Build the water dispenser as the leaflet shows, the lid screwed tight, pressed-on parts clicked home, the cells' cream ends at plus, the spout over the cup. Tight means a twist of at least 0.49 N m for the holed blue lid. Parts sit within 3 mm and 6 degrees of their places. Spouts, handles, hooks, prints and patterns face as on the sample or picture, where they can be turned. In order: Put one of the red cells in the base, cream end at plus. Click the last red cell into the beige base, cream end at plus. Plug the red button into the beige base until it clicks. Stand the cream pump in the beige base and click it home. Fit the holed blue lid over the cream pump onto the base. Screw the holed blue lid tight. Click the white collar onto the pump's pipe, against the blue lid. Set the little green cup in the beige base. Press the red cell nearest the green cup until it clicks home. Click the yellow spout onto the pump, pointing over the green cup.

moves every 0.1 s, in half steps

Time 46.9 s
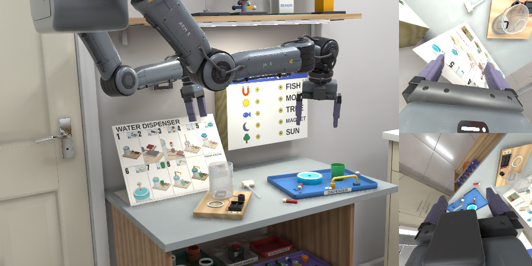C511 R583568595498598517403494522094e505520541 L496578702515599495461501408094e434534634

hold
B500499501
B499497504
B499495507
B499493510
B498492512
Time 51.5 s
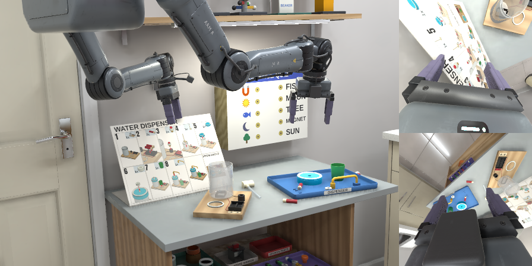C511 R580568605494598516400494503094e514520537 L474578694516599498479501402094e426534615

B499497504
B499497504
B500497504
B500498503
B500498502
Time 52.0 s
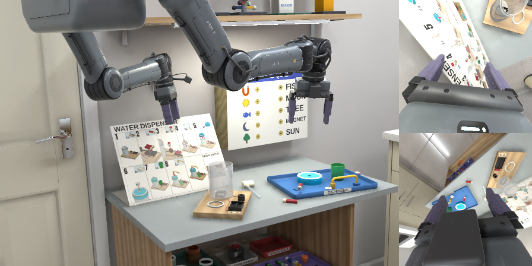C511 R579568606494598516400494501094e515520537 L472578693516599498481501402094e426534614

B499499502
B499499502
hold
hold
B500499501
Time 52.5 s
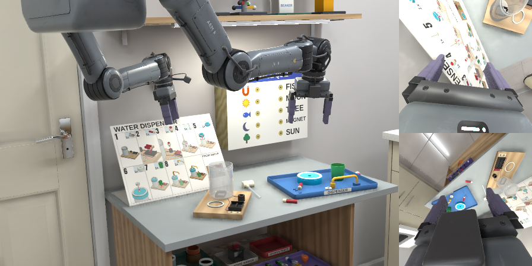C511 R579568606494598516400494501094e515520537 L472578693516599498481501402094e426534613

B500498503
B499495507
B498491512
B498487518
B497483523
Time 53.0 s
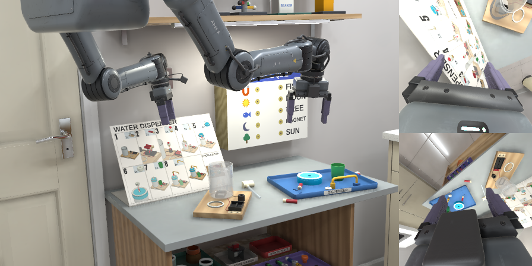C511 R578568608493598516400494497094e517520537 L468578691516599499485501401094e425534609

B496479529
B496475534
B495472538
B495469542
B495465547
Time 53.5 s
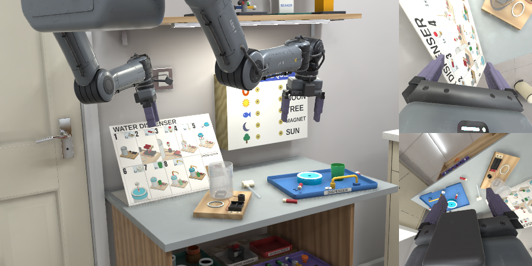C511 R574568615491599515402494484094e523520536 L453578682516599501498501400094e422534595

B494462552
B494459556
B493456560
B493454564
B493451567
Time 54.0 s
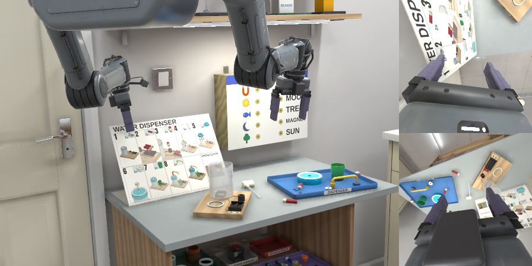C511 R566568624488599512408494462094e534520536 L433578663516599505521501402094e422534571

B493449570
B493447572
B493445575
B493443577
B492442579
